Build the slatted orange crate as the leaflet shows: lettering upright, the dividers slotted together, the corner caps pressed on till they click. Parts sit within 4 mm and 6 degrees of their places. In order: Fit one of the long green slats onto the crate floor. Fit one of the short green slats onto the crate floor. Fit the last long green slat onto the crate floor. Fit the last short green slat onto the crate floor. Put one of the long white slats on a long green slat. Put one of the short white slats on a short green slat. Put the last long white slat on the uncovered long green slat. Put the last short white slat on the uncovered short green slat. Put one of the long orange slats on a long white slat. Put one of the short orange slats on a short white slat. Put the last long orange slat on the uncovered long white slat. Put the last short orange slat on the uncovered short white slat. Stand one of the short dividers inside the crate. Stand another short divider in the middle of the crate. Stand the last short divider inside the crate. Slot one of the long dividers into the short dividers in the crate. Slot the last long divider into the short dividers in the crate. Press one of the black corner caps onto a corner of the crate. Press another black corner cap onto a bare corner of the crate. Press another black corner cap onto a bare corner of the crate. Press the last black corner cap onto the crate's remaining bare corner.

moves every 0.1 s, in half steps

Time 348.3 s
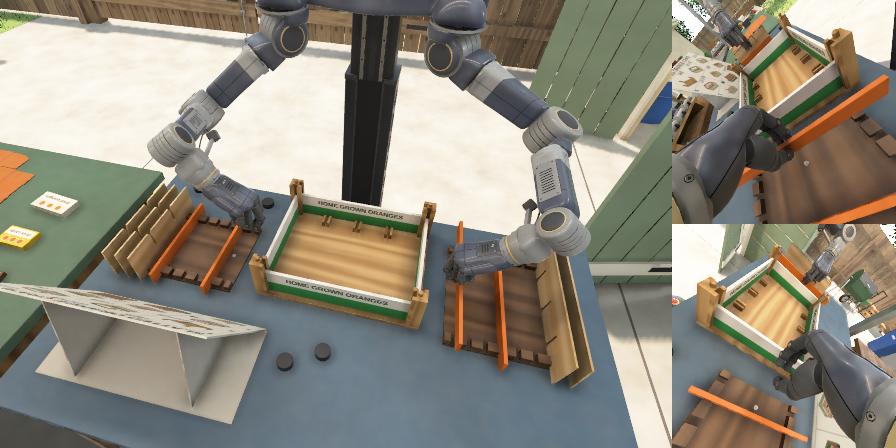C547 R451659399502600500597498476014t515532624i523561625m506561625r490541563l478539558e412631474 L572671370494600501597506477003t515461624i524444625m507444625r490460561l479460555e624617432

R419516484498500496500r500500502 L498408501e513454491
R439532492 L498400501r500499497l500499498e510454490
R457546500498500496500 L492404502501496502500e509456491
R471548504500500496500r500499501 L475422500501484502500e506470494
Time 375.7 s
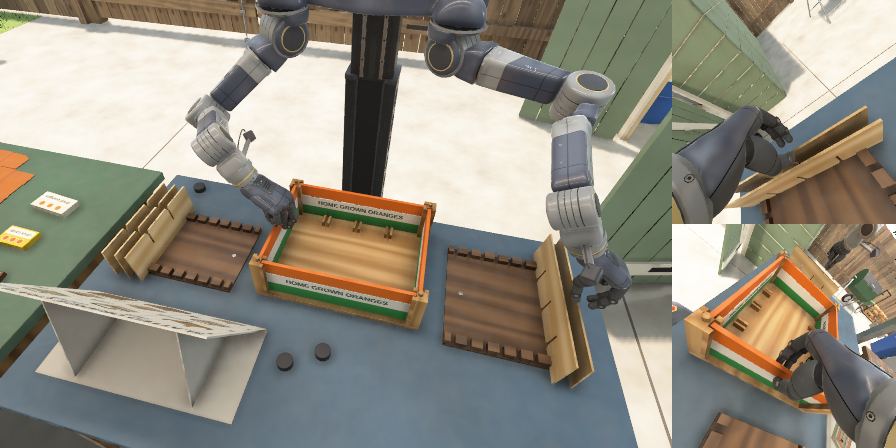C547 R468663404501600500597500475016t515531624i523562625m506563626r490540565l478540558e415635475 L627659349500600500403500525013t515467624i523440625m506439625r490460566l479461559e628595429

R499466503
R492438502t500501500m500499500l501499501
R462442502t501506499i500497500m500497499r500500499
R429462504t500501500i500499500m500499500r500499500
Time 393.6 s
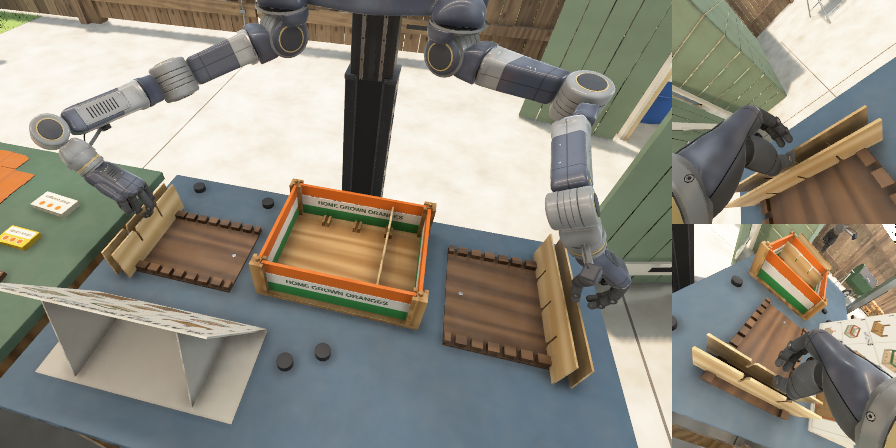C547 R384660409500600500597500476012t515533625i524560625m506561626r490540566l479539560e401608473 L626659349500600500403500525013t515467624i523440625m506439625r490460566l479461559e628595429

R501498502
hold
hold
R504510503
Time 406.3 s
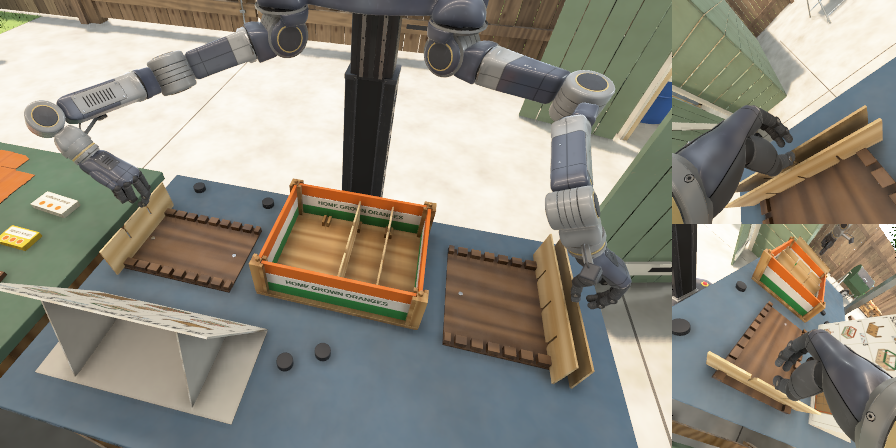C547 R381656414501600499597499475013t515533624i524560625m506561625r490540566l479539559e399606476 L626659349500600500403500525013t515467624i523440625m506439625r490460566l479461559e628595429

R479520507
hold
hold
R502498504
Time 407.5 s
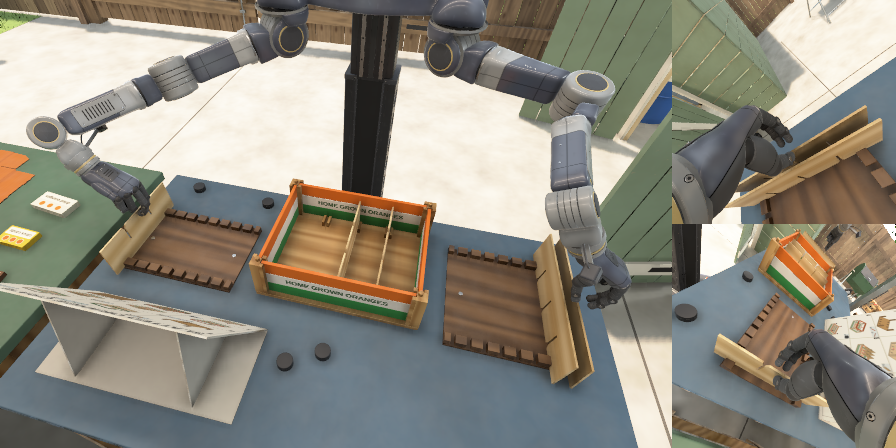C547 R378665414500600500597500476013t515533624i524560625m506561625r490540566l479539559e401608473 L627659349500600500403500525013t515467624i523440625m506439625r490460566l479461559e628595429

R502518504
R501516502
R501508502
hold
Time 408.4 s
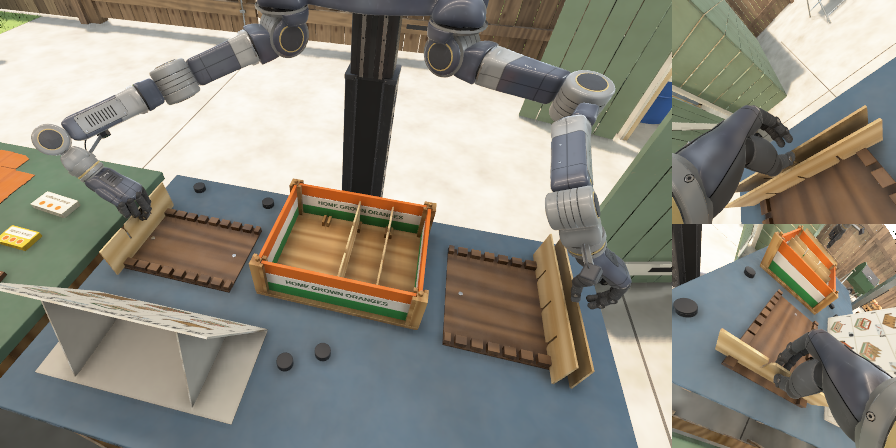C547 R378668415500600500597500476006t515536624i524556625m506557625r490540566l479539559e402609472 L627659349500600500403500525013t515467624i523440625m506439625r490460566l479461559e628595429

Rt500503500i500495500m500495500
Rt500503500i500495500m500495500
R501500502t500503499i499498499m500498499
Rt501511496i498495497m499496497r500500498l500500498
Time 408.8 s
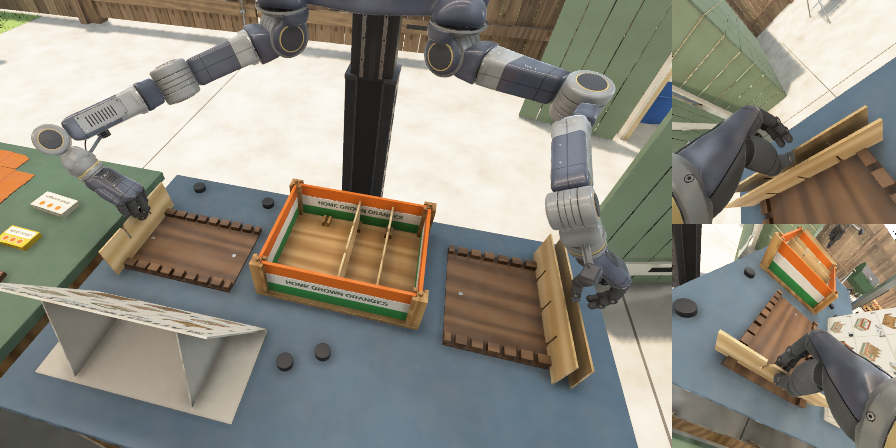C547 R378668414500600500597500476001t515537625i524553626m507553626r490540566l479539559e402609472 L627659349500600500403500525013t515467624i523440625m506439625r490460566l479461559e628595429

Rt502518493i497492496m499493495r500500497
Rt502519492i498491496m499492495l501500497
Ri498490496m499491495r500500497
Rr500500497l501501498
Rm499491496l500500498
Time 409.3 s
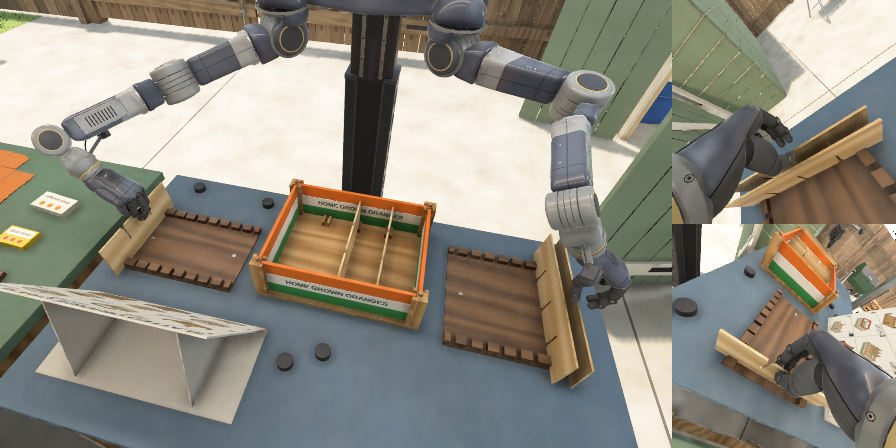C547 R378669414500600500597500476000t515539623i524553625m506553625r490540561l479540556e402609472 L627659349500600500403500525013t515467624i523440625m506439625r490460566l479461559e628595429

Rr500500497l500500498
hold
Rt502518493r500501497l500501498
R502490504
R502476504
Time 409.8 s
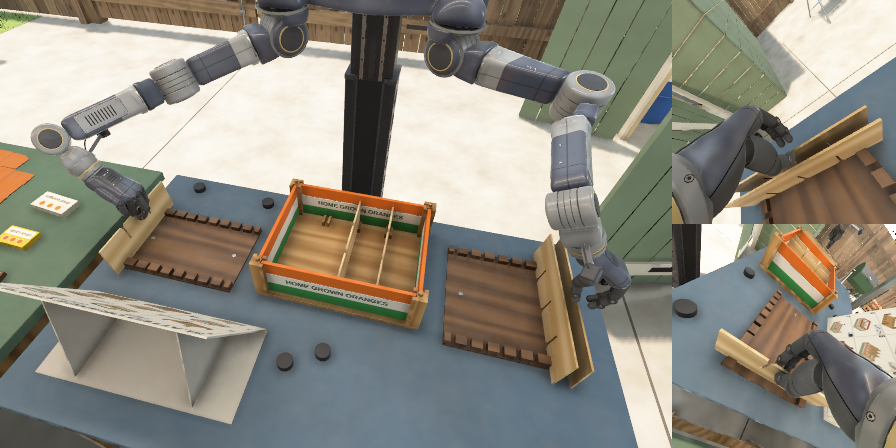C547 R378667414500600500597500476000t515539624i524553625m506553625r491541558l479541553e401609472 L627659349500600500403500525013t515467624i523440625m506439625r490460566l479461559e628595429

R501458502r499501498l500501498
R501442502
R510430502e486472516
R526420498e486476521
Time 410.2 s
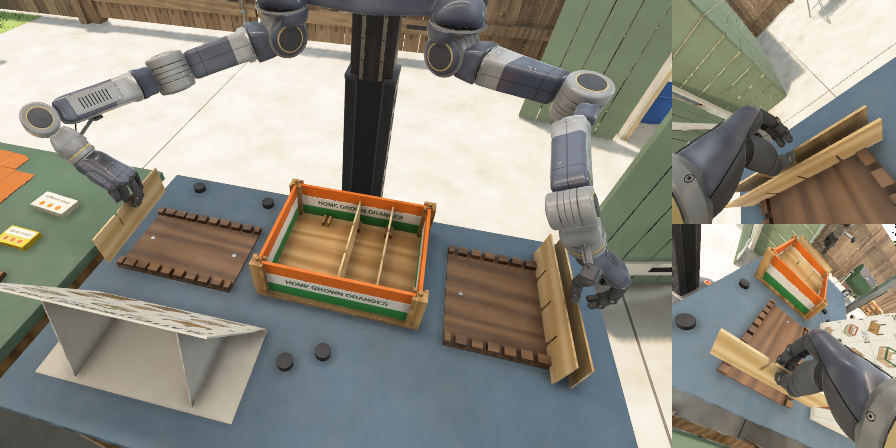C547 R379654414500600500597500476000t515539624i524552625m506553625r490542556l478542551e399605475 L626659349500600500403500525013t515467624i523440625m506439625r490460566l479461559e628595429

R543416495r500502499e489486522
R558416490e492488518
R569422488e493490513
R576432489e497494511
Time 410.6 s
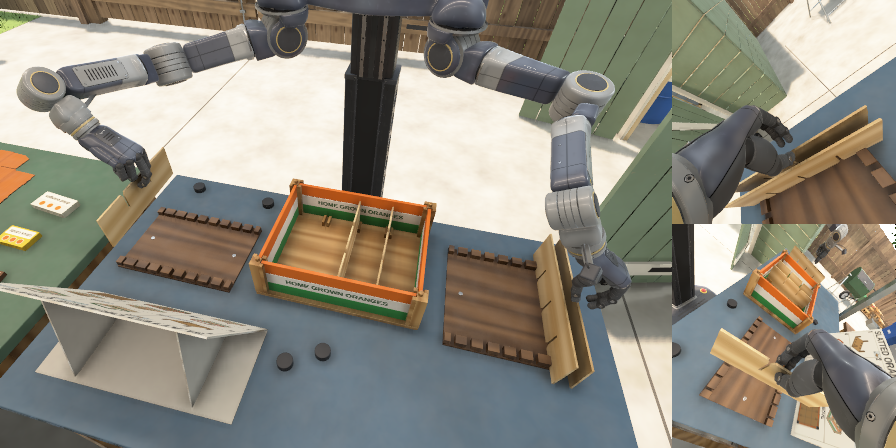C547 R392637411500600500597500476000t515539624i524552625m506553625r490543556l478542551e397602480 L627659349500600500403500525013t515467624i523440625m506439625r490460566l479461559e628595429

R586450491e499504507
R596474492499502498500e502520508
R603490493e505528504
R604496495499500498500e507528501
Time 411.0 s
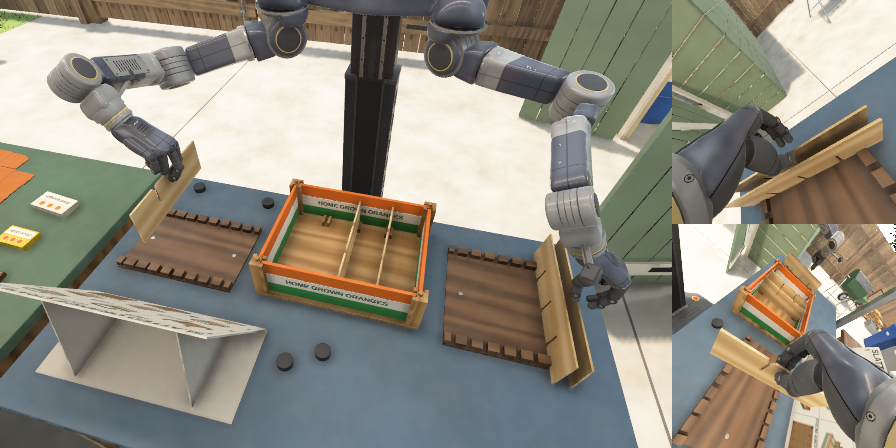C547 R413632409500600500597500476000t515539624i524552625m506553625r490543556l478542551e397605483 L627659349500600500403500525013t515467624i523440625m506439625r490460566l479461559e628595429

R604498495e509524495
R604500495496500497500e509520491
R604500495e509518484
R602500496e511516478
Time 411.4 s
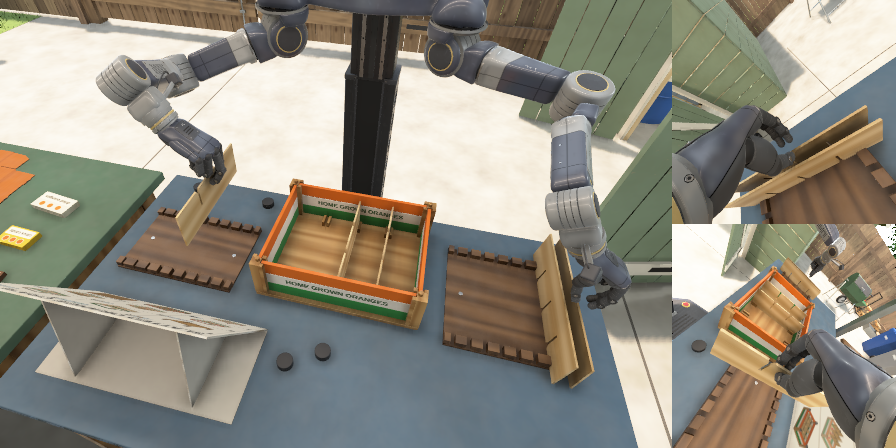C547 R436632407500600498597499476000t515539624i524552625m506553625r490543556l478542551e399610481 L627659349500600500403500525013t515467624i523440625m506439625r490460566l479461559e628595429

R602500496499500498500e513512473
R602498496e514508467
R604498495496500497500e517506464
R604498495e520504457
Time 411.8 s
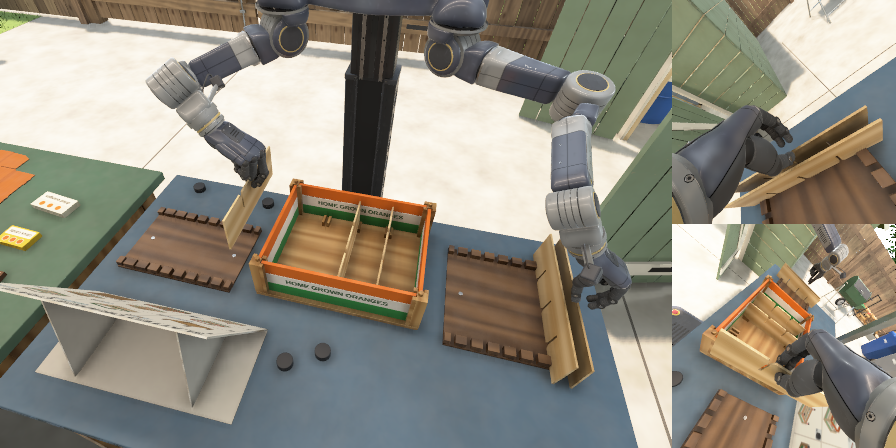C547 R459632405501600497597498476000t515539624i524552625m506553625r490543556l478542551e402612474 L627659349500600500403500525013t515467624i523440625m506439625r490460566l479461559e628595429

R602498496e521500455
R602500496499500498500e526498450
R600498497e529496448
R596498497497500499500e530496450
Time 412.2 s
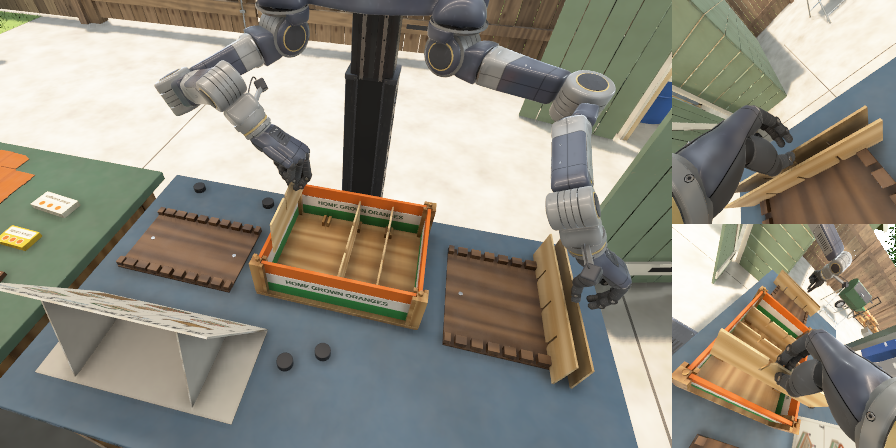C547 R479632403502600497597498476000t515539624i524552625m506553625r490543556l478542551e407611463 L627659349500600500403500525013t515467624i523440625m506439625r490460566l479461559e628595429

R575506496496500497500e527498461
R546518498
R519520501
R505510504
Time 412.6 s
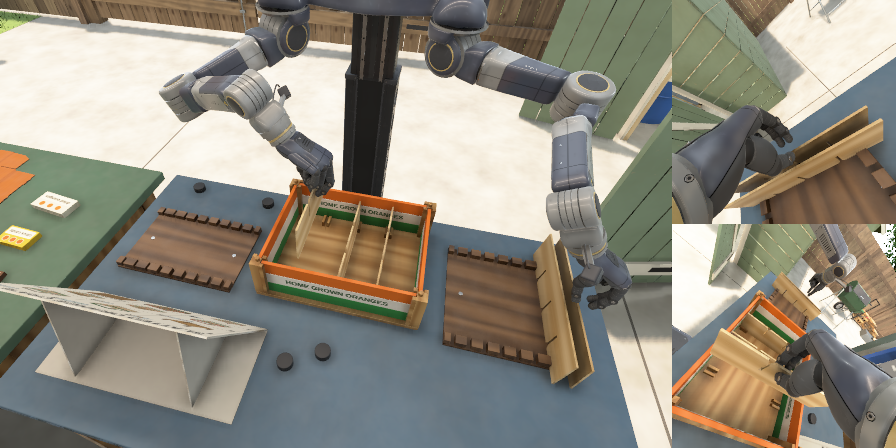C547 R491635402502600495597496476000t515539624i524552625m506553625r490543556l478542551e411612457 L627659349500600500403500525013t515467624i523440625m506439625r490460566l479461559e628595429

hold
hold
hold
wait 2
R495500503
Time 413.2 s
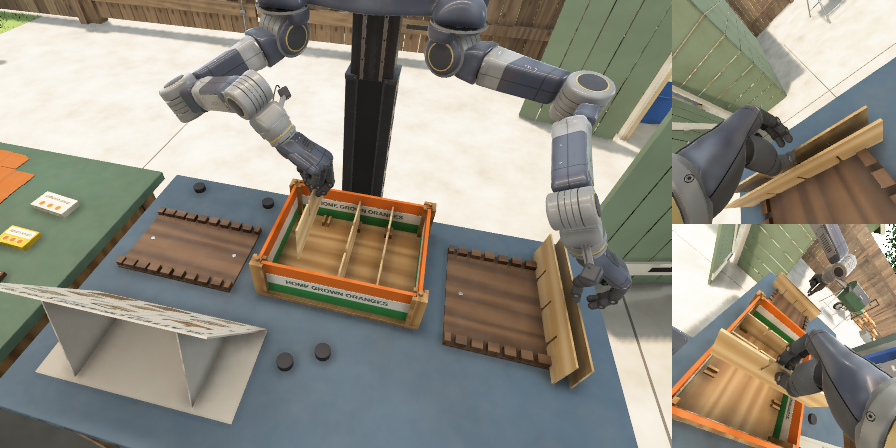C547 R491635402503600495597496476000t515539623i524552625m506553625r490543556l478542551e411612457 L627659349500600500403500525013t515467624i523440625m506439625r490460566l479461559e628595429

hold
R496498502
hold
Ri497490496m500490495
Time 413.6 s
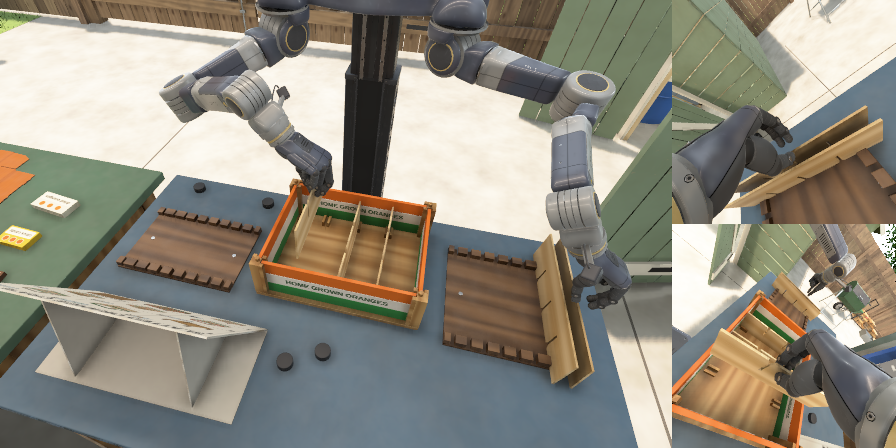C547 R491635402503600495597496476000t515539623i524552625m506553625r490543556l478542551e411612458 L627659349500600500403500525013t515467624i523440625m506439625r490460566l479461559e628595429

R499500503
R500508504497502499500
R501516506494502497500
R500522504
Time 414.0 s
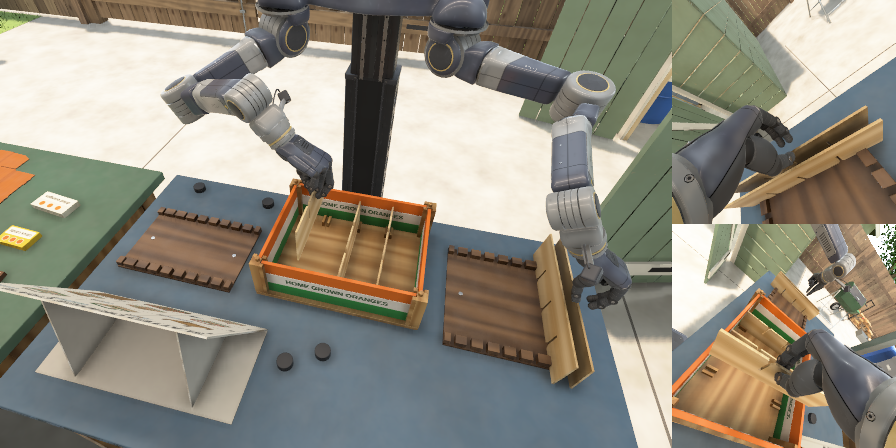C547 R491638403504600493597494475000t515539624i524552625m508553625r490543556l478542551e411614459 L627659349500600500403500525013t515467624i523440625m506439625r490460566l479461559e628595429

R499524503497500499500
R499518503
R500514504
R498514501504500500500
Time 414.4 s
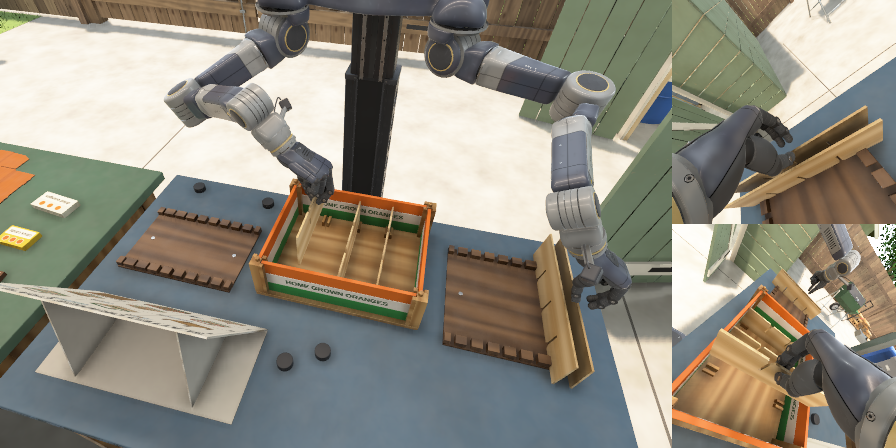C547 R491642403504600492597494475000t515539624i524552625m508553625r490543556l478542551e411617461 L627659349500600500403500525013t515467624i523440625m506439625r490460566l479461559e628595429

R496516497508500498500
R499524498
R500534500e503512505
R498542501
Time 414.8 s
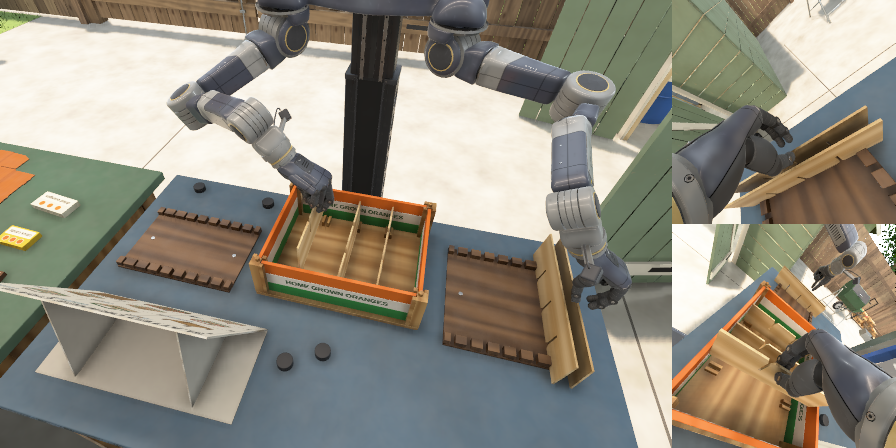C547 R491649402505600496597494475000t515539624i524552625m508553625r490543556l478542551e412620461 L627659349500600500403500525013t515467624i523440625m506439625r490460566l479461559e628595429

R497546504
R497550504
R498548501
R499540503
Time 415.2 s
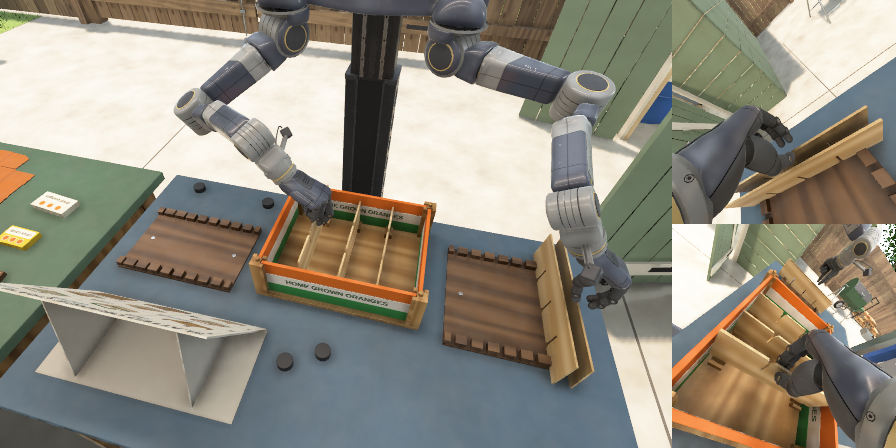C547 R491660402505600496597494475000t515539624i524552625m508553625r490543556l478542551e413625465 L627659349500600500403500525013t515467624i523440625m506439625r490460566l479461559e628595429

R499530503
R499524503
R499520503e501504502
R499520503
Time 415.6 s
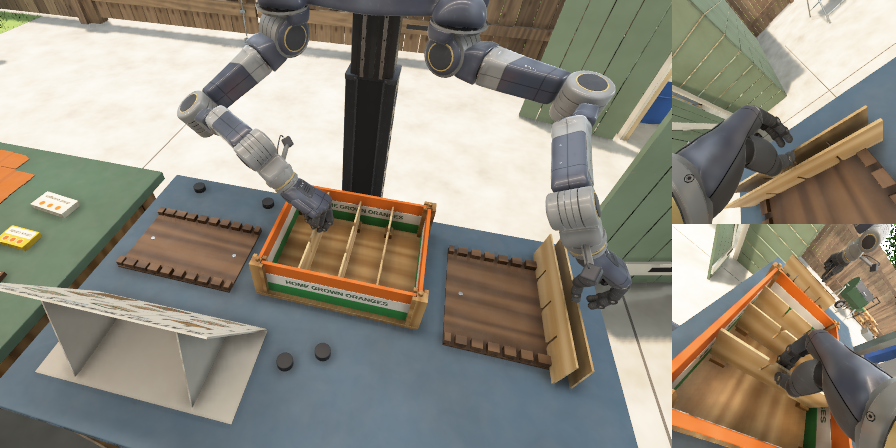C547 R491665402505600496597494475000t515539624i524552625m508553625r490543556l478542551e414628466 L627659349500600500403500525013t515467624i523440625m506439625r490460566l479461559e628595429

R498520501
R499512503
hold
R499500503
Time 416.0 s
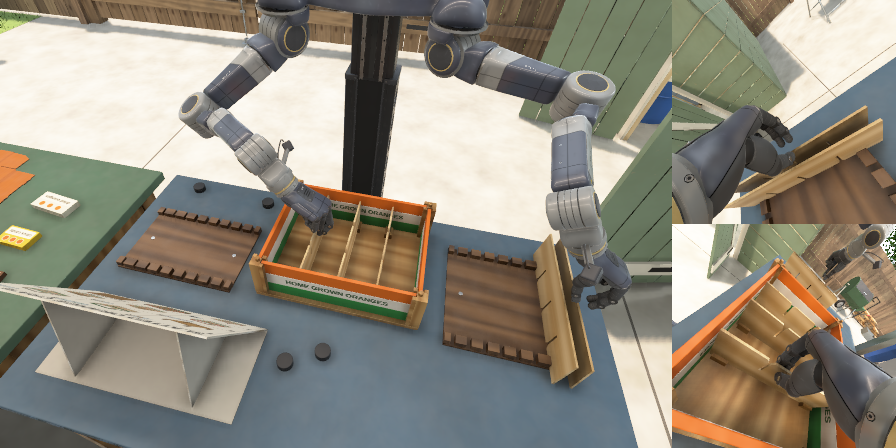C547 R491667402505600496597494475000t515539624i524552625m508553625r490543556l478542551e414629467 L627659349500600500403500525013t515467624i523440625m506439625r490460566l479461559e628595429

hold
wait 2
Rt501509497i499495498m499495497 L499508503
R498498501t500499500i500499500m500499500 L498518505500498500500
Rt500498500i500502500m500502500 L498522505
